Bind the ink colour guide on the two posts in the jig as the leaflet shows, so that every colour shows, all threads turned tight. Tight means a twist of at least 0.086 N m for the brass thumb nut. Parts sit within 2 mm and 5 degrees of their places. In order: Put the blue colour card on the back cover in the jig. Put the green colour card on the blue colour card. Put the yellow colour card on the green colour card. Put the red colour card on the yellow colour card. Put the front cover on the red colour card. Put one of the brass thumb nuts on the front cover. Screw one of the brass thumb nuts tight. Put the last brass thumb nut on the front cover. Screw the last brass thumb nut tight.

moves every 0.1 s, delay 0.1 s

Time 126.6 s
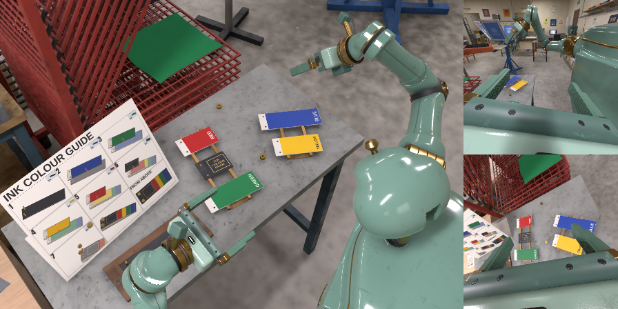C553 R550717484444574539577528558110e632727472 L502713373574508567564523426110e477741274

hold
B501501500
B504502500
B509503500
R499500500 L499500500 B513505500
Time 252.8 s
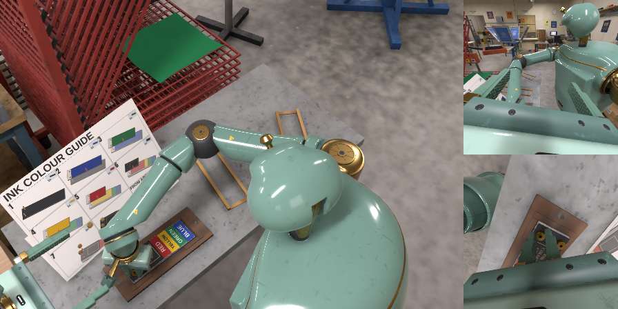C553 R439793371501600500402501519017e484717424 L439690336574508567564523427110e438727256

R500500500500553500500
R500500500500552500500
R500500500500552500500e501511502
R499500501501552500500
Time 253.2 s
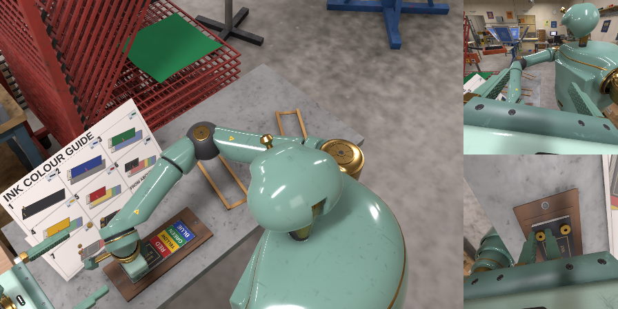C553 R439793371501600500444500583017e484719425 L439690336574508567564523427110e439727256

R499500501501553500500
R499500501500552501500
R500501501500552501500
R500500502501553500500
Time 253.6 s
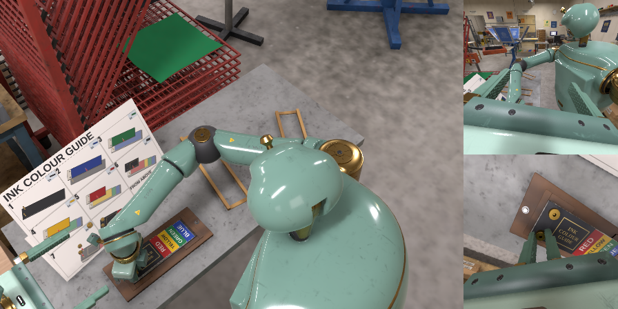C553 R439793371501600500518500598017e485723426 L439690336574508567564523427110e438727256

R500500502501553500500
R500501502501552500500e502513500
R500501502500552500500
R500501502500552500500
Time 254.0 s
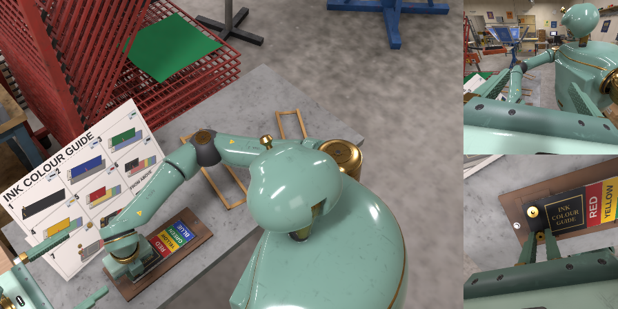C553 R439793371500600500583500556017e486728426 L439690336574508567564523427110e438727256

R501501503501552500500
R501501503501552499500
R501501502500552499500
R501501502500551500500
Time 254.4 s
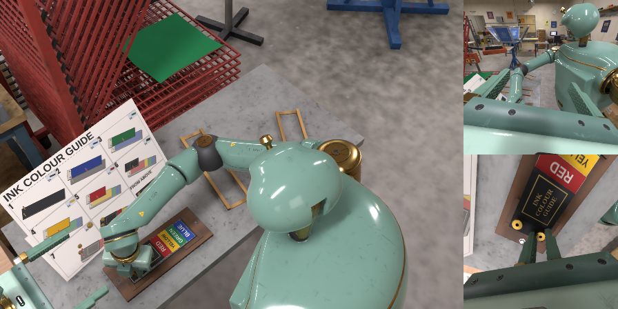C553 R439793371500600500598500482017e487733426 L439690336574508567564523427110e438727256

R501501502501542500500
R501501502501532499510
R501501502500519499500
R501501501500507500500
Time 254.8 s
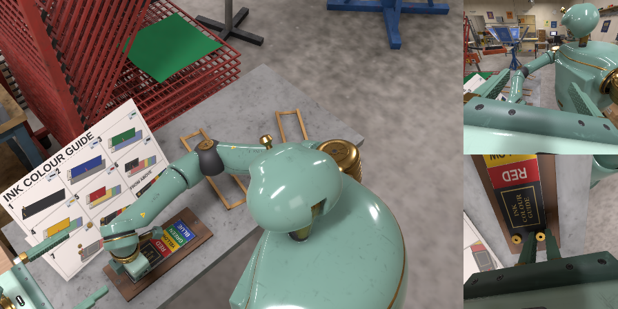C553 R439793371500600500569500427026e487737425 L438690336574508567564523427110e438727256

hold
hold
hold
hold
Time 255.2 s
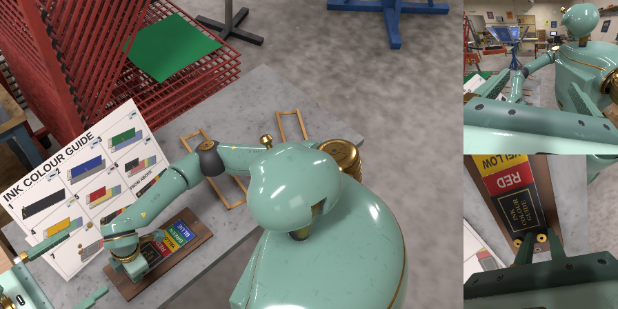C553 R439793372500600500564500423027e488737426 L439690336574508567564523427110e438727256

hold
hold
R501499499500488500500
R501499500500475500500
R500499500500462500500
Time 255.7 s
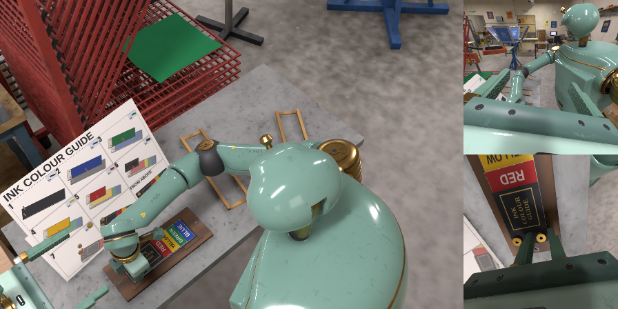C553 R439793371500600500573500432027e487737426 L439690336574508567564523427110e438727256

R500499500499453500500
R500499499499448500500e498491501
R500499500500448500500
R501499500500447500500
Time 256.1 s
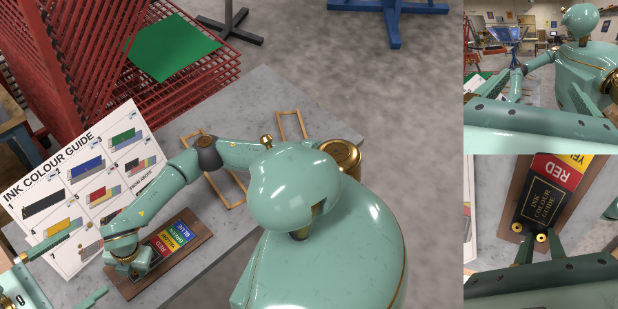C553 R439793371501600500600499494027e487733426 L439690336574508567564523427110e438727256

R500499500500447500500
R500499500500448500500
R500499500500448500500
R501499500499448500500
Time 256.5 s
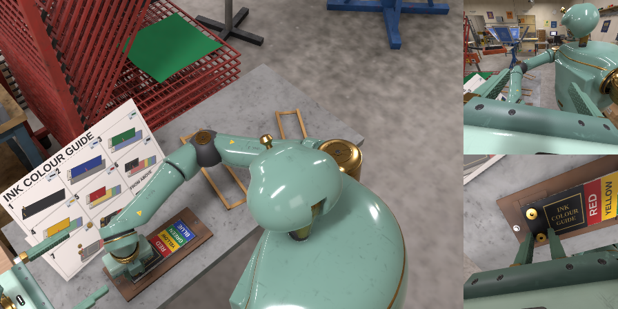C553 R439793371501600500575499567027e485727426 L439690336574508567564523427110e438727256

R501499500499447500500
R500499500500447500500
R500499500500448500500
R500499500500448500500
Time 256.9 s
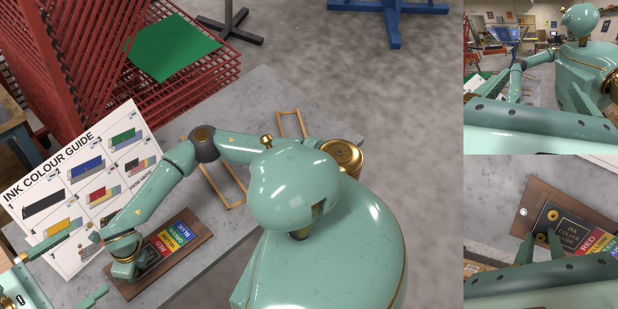C553 R439793371501600500506500600027e485723426 L439690336574508567564523427110e438727256

R501499500500447500500
R501499500500448500500e500495500
R500499499499447500500
R500499499499447500500
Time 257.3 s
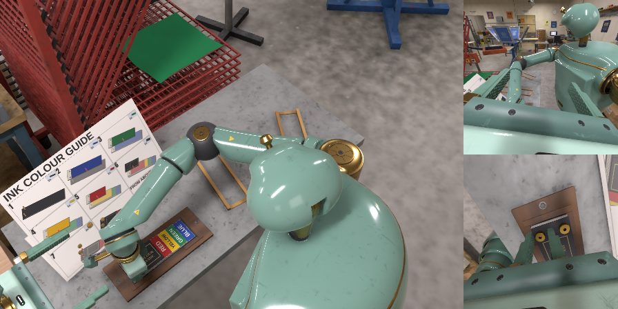C553 R439793371500600501433500575027e484719425 L439690336574508567564523427110e438727256

R500499500500448500500
R500499500500448500500
R500499500500448500500
R500499500500447500500
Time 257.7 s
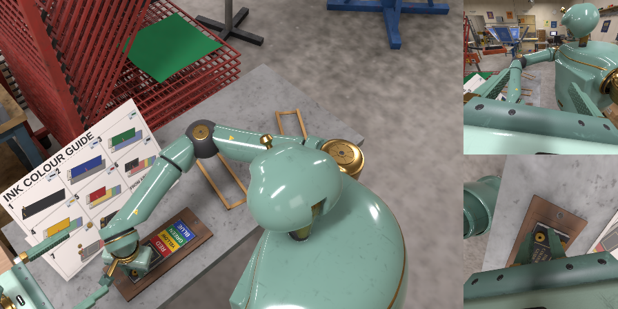C553 R439793371500600500400500506027e484716424 L439690336574508567564523427110e438727256

R501500500500448500500
R501499500500447500500
R501499500500448500500
R500499499500447500500
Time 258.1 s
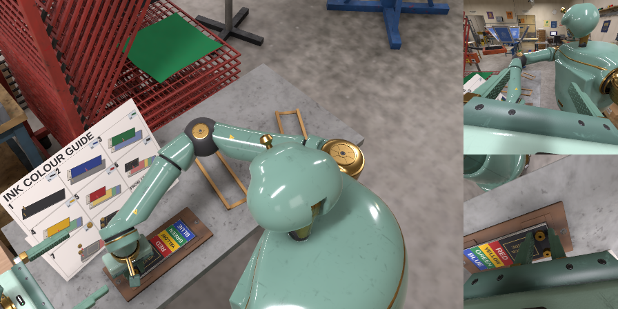C553 R439793372500600500425500434027e484713424 L439690336574508567564523427110e438727256

R500499500500449500500
R500500500500457500500
R501500500500468500473
R501499500500482500500
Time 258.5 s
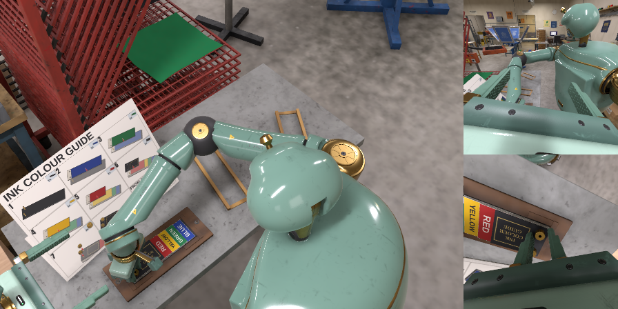C553 R439793371500600500484500401027e484711423 L439690336574508567564523427110e438727256

R500499500500493500500
hold
hold
hold
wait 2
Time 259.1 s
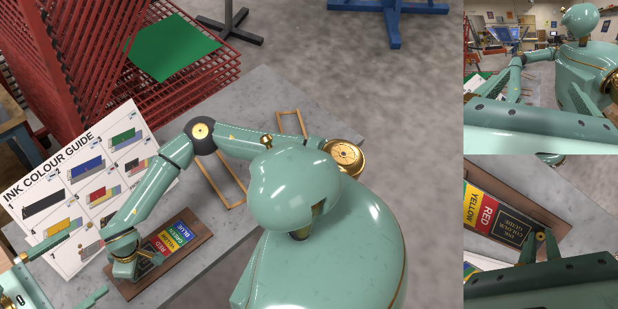C553 R439793371500600500495500400017e484711423 L439690336574508567564523427110e438727256

R501499500500512500500
R501499500500525500500
R501499500500538500500
R501499500500547500500e500507502
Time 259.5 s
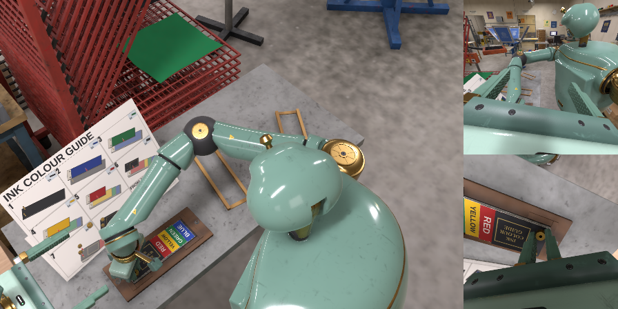C553 R439793371500600500470500404017e484711423 L438690336574508567564523427110e438727256

R501499500500551500500
R500500500500552500500
R500500500500552500500
R501500500500552500500
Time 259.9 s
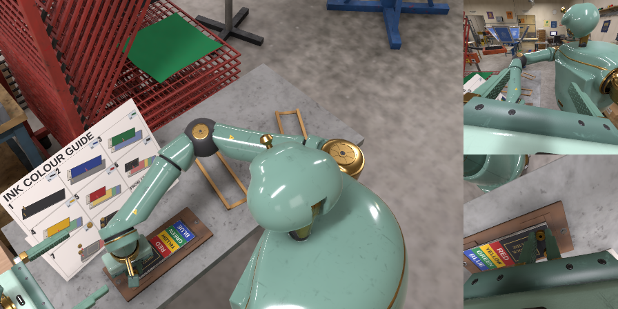C553 R439793372500600500413501451017e484714424 L439690336574508567564523427110e439727256

R501500500500552500500
R500500500500552500500
R500500500500552500500
R500500500500552500500
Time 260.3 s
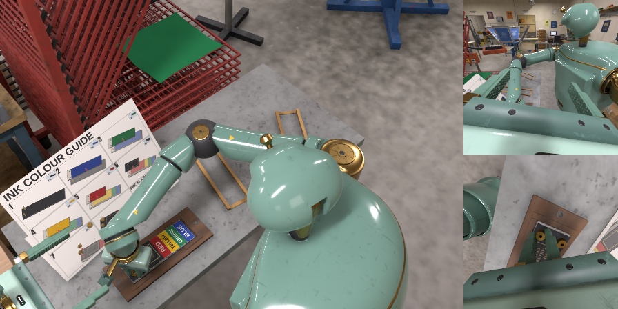C553 R439793372501600500404501527017e484716424 L439690336574508567564523427110e439727256

R500500500500552500500e501510503
R500500500500552500500
R500500500500552501500
R499500501501552501500
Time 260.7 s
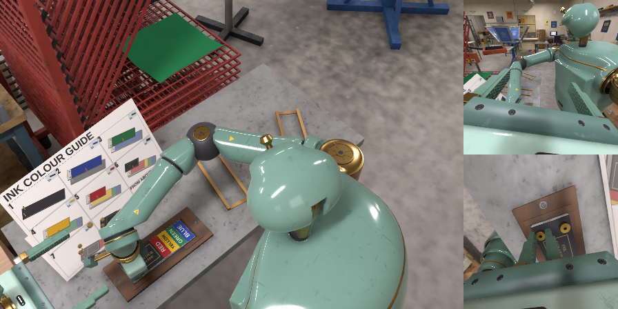C553 R439793371501600500451500587017e484719425 L439690336574508567564523427110e438727256

R499500501501552500500
R499500501500552500500
R499500501500552500500
R500501502501553500500e502513501
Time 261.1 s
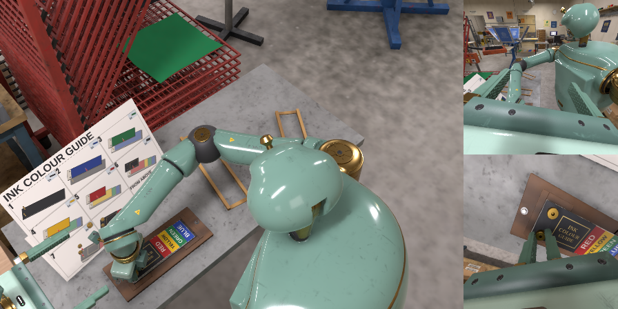C553 R439793371501600500525500597017e485723426 L439690336574508567564523427110e438727256

R500501502501552500500
R500501502501552500500
R500501502501552500500
R500501502501552500500
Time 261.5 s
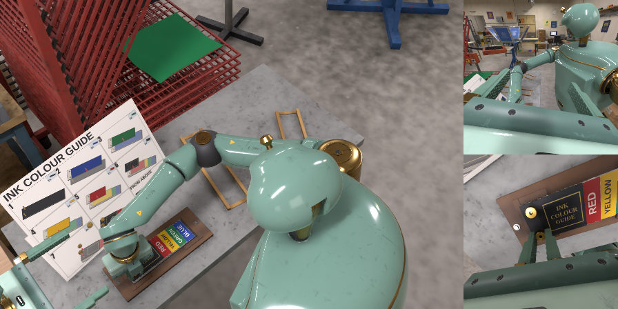C553 R439793371501600500586499551017e485728426 L439690336574508567564523427110e439727256

R500501502501553500500
R501501503500552500500
R501501503500552500500
R501501502501550500500
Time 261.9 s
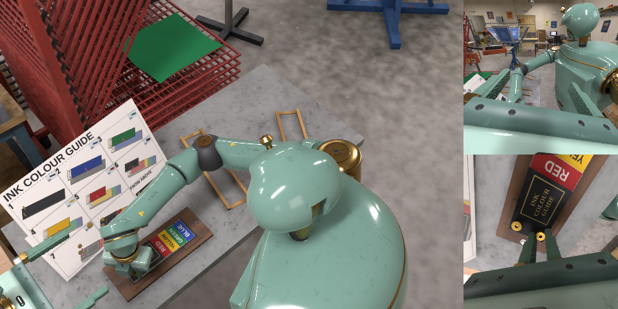C553 R439793371500600499597500476017e486732426 L439690336574508567564523427110e438727256

R501501502501543499500
R501501502500532499510
R501501502500518500500
R501501501500507500500
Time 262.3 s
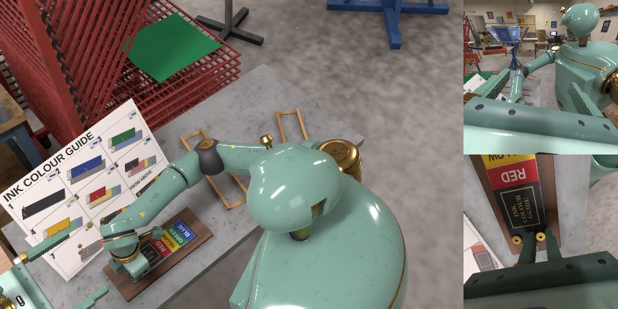C553 R439793371500600500569499427027e487736426 L438690336574508567564523427110e438727256

hold
hold
hold
hold
hold
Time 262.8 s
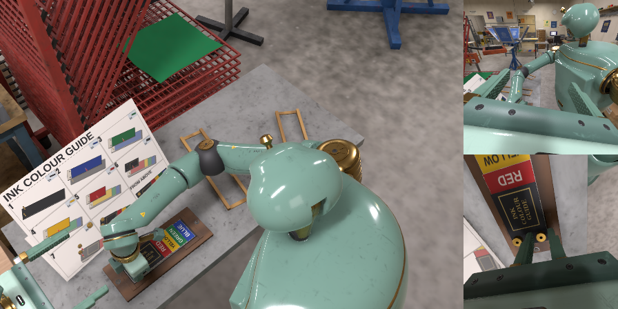C553 R439793371500600499567499426027e488736426 L439690336574508567564523427110e438727256

hold
R501500500500488500500
R501500500500474500500
R500499500500461500500e498493500
R500499500500452500500
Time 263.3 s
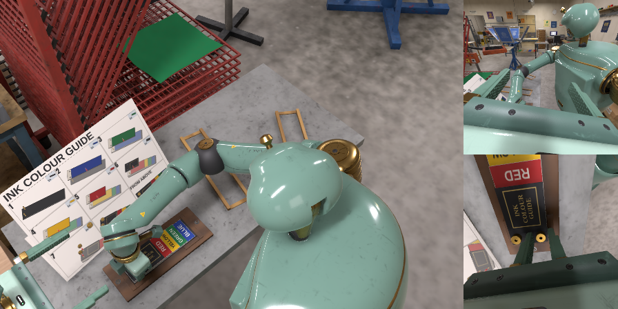C553 R439793371501600499575499434027e487735426 L439690336574508567564523427110e438727256

R500499500500448500500
R500499500500447500500
R500499500499447500500
R501499500499447500500
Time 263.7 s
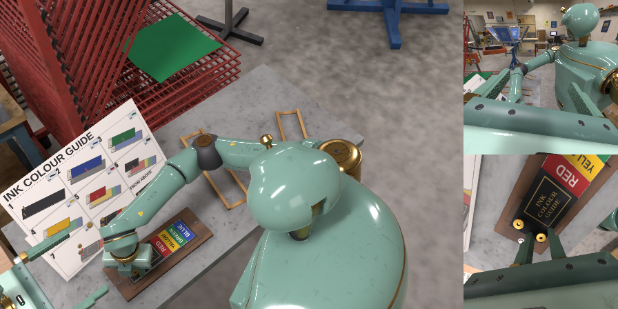C553 R439793371501600500600499510027e486730426 L439690336574508567564523427110e438727256

R501499501500447500500
R500499500500446500500
R500499500500446500500
R500499500499447500500
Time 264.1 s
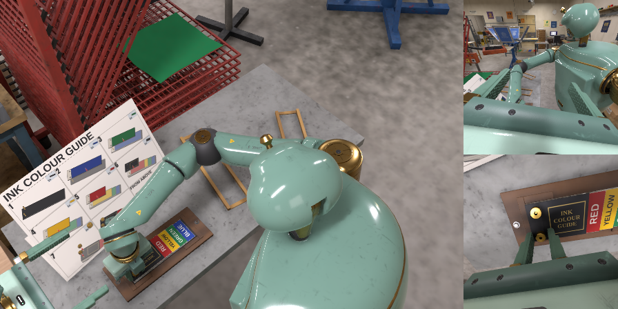C553 R439793371501600500562499578027e485725426 L439690336574508567564523427110e438727256

R501499500499448500500
R500499500500447500500
R500499499500446500500
R500499499500446500500
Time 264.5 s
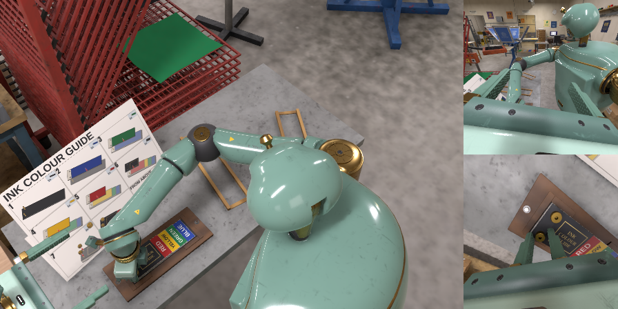C553 R439793372501600500488500599027e484721425 L439690336574508567564523427110e438727256

R501499500499447500500
R500499501499447500500e500496501
R500499500500448500500
R500499500500446500500
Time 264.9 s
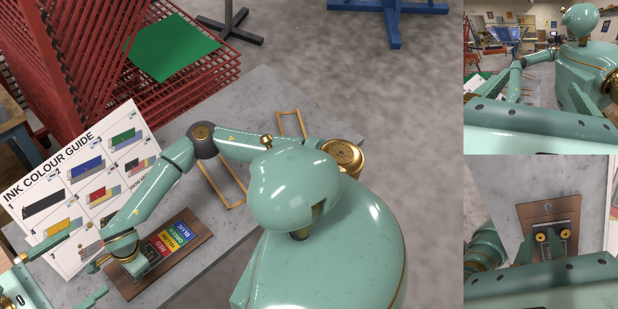C553 R439793371501600500421501561027e484718425 L439690336574508567564523427110e438727256

R501499500500446500500
R501499500500446500500
R501500500500446500500
R500499499499446500500
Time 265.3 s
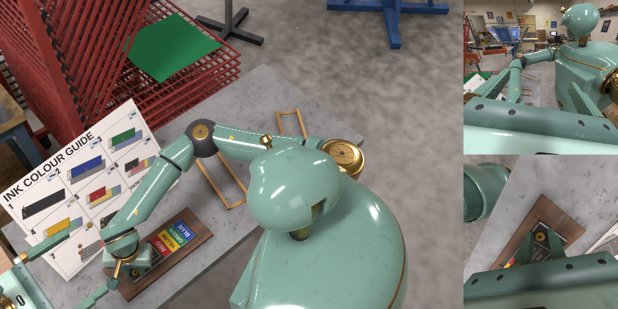C553 R439793372500600501401500486027e484715424 L439690336574508567564523427110e438727256

R500499499500447500500
R500499500500447500500
R500499500500446500500
R500500500500448500500
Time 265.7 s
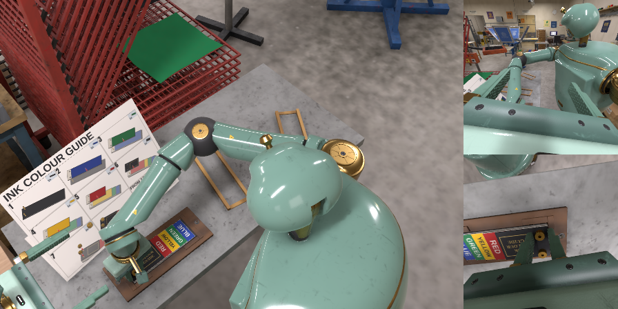C553 R439793371500600500441500419027e484712423 L439690336574508567564523427110e438727256

R501500500500457500500
R501499500500468500473
R500499500500481500500
hold
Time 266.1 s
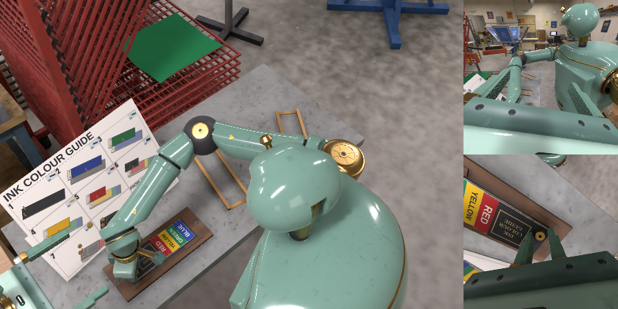C553 R439793371500600500502500400026e484711423 L439690336574508567564523427110e438727256

R500499500500499500500
hold
hold
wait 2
R501500500500512500500
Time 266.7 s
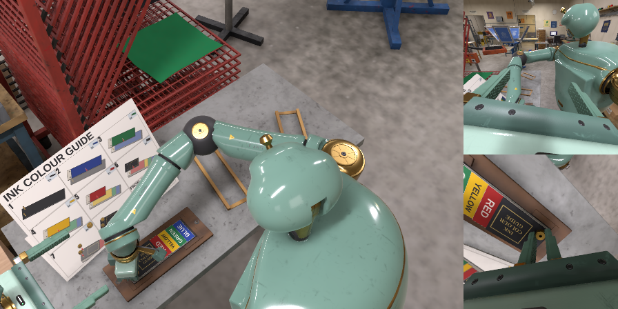C553 R439793371500600500508500400017e484711423 L439690336574508567564523427110e438727256

R501500500500525500500
R501500500500538500500
R501500500500547500500e500507502
R501500500500551500500
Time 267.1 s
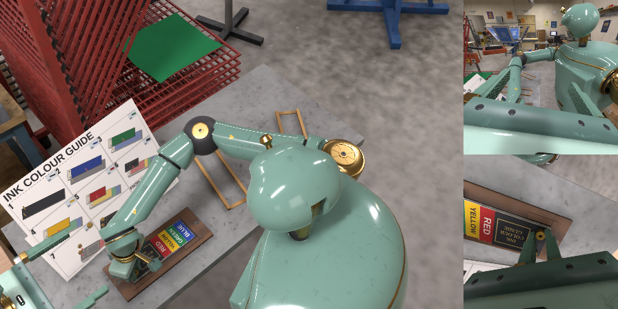C553 R439793372500600500466500406017e484711423 L439690336574508567564523427110e438727256

R501500500500551500500
R500500500500552500500
R500500499500553500500
R501500499500553500500
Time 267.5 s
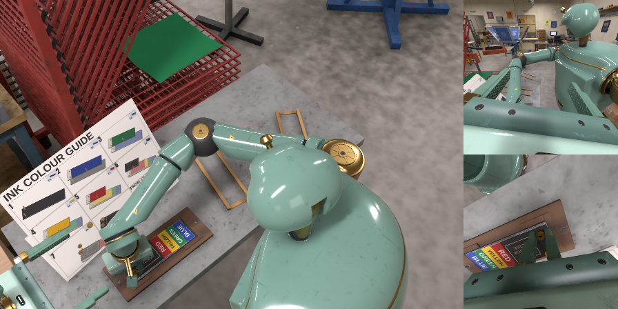C553 R439793372500600501410500456017e484714424 L439690336574508567564523427110e438727256

R501500500500552500500
R500500500500552500500
R500500500500552500500
R500500500500552500500e501510503
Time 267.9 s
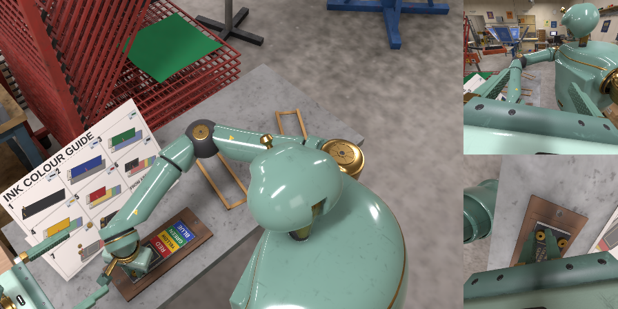C553 R439793372501600501403501523017e484716424 L439690336574508567564523427110e438727256

R500500500500552501500
R500500500500552501500
R499500500500552500500
R499500501500552500500
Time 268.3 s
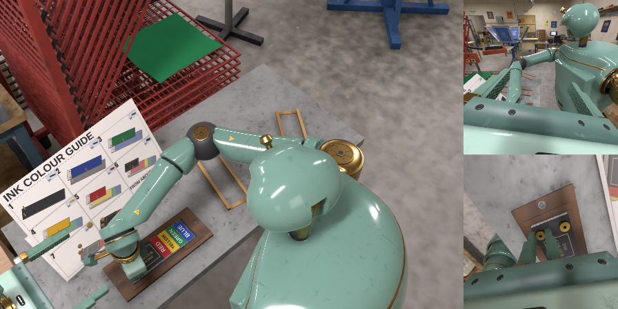C553 R439793371501600500455500589017e484719425 L439690336574508567564523427110e438727256

R499500501500552501500
R499501501501552501500
R499501501501553500500
R499501502500552500500e502513501
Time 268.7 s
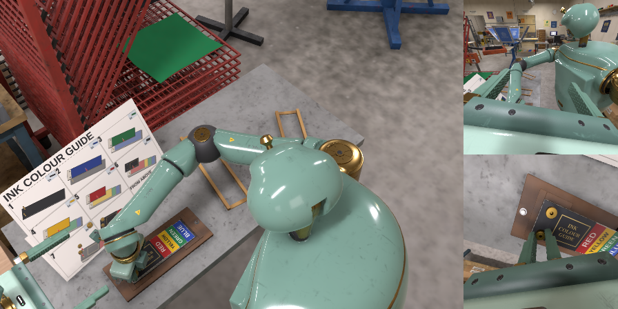C553 R439793371501600500530500595017e485722426 L439690336574508567564523427110e438727256

R499501502500552500500
R500501502501552500500
R500501502501552500500
R500501502501549500500
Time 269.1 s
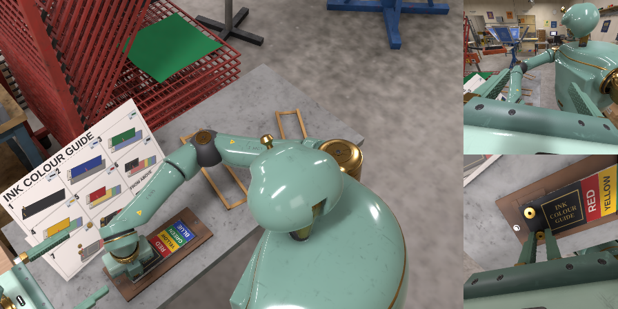C553 R439793371501600500588500547017e486727426 L439690336574508567564523427110e439727256

R500501503501545500500
R501501502501543500500
R501501501500540500500
R501501500500536500500
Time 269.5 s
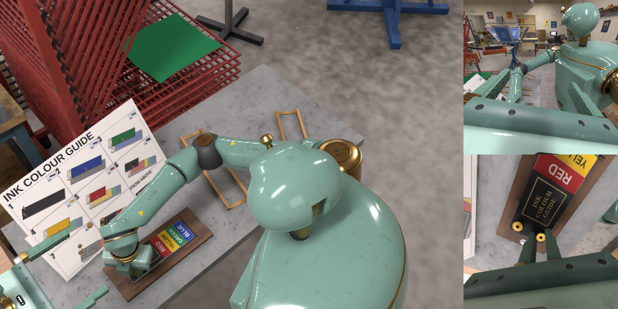C553 R439793371500600500598500483017e486731426 L439690336574508567564523427110e439727256

R501501500500532500500
R500500500500486500500
hold
hold
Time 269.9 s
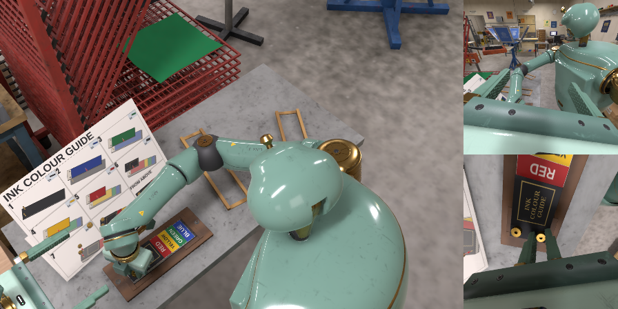C553 R439793371500600500596499473017e487732426 L439690336574508567564523427110e439727256

hold
hold
R501499500500500500515
hold
hold
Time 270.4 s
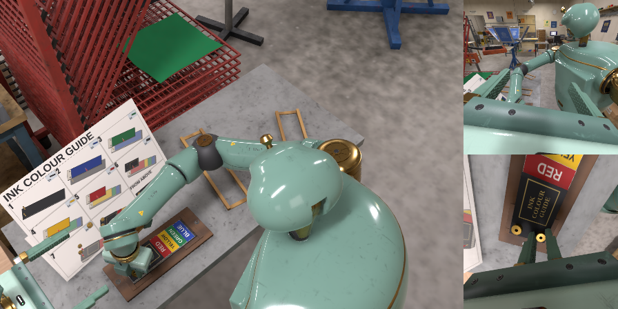C553 R439793371501600500597499475031e486732426 L438690336574508567564523427110e439727256

hold
R500500500
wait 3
R501490500
R501480500500500501505
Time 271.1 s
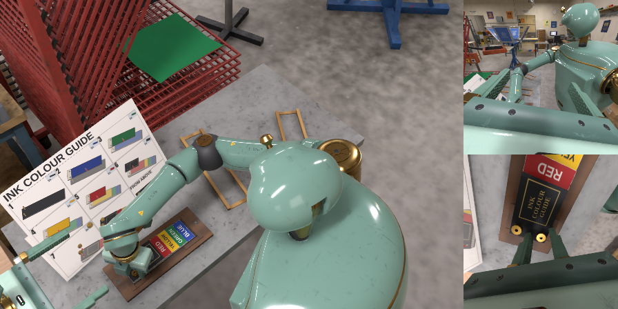C553 R439793371501600500597499475032e486732426 L439690336574508567564523427110e439727256

R504470501500499501500
R507465501500497502523
R510468502499494506500
R512474503499491510523
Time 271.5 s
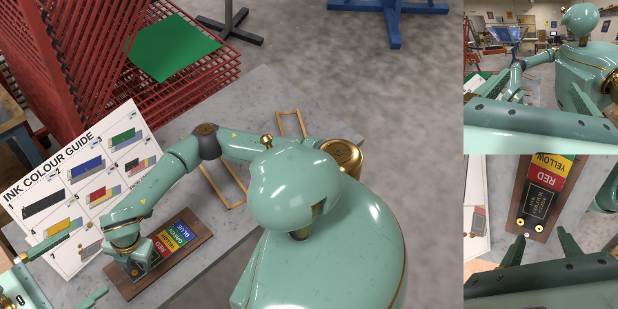C553 R441779372497600499597503478059e486725429 L438690336574508567564523427110e439727256

R515478504499489511500
R516479504499488511519
R517480504499488511500
R515482504499490510507
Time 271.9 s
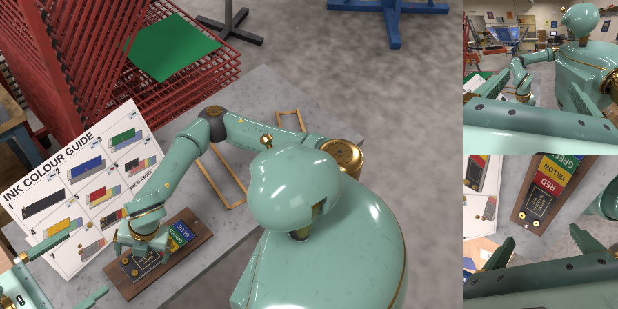C553 R447770374481598496598519494102e490720439 L438690336574508567564523427110e439727256

R511487503499493507500
R507492501500495504500
R504496500
hold
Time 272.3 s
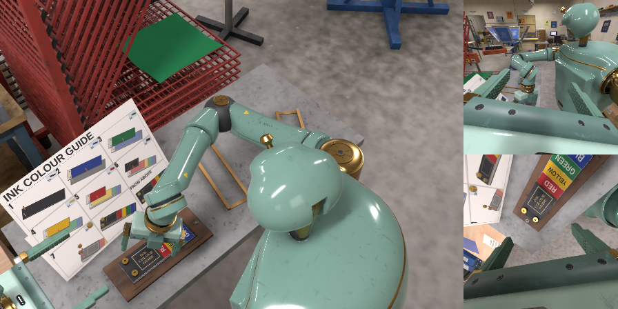C553 R451765375472596492596529503110e494718446 L439690336574508567564523427110e439727256

R500500500500500500500
R500500500
hold
hold
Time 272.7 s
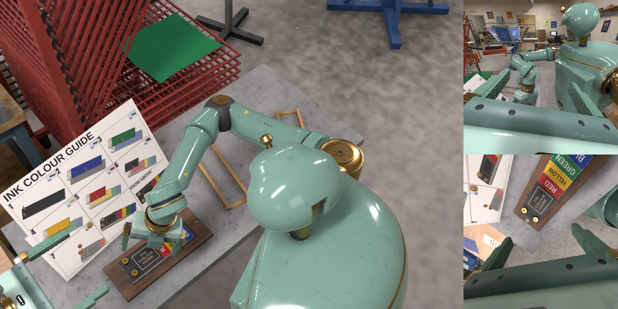C553 R451765375472596492596529503110e494718446 L439690336574508567564523427110e439727256

hold
hold
hold
hold
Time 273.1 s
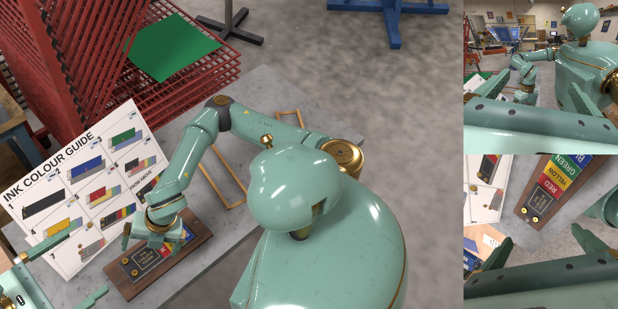C553 R451765375472596492596529503110e494718446 L439690336574508567564523427110e439727256

done
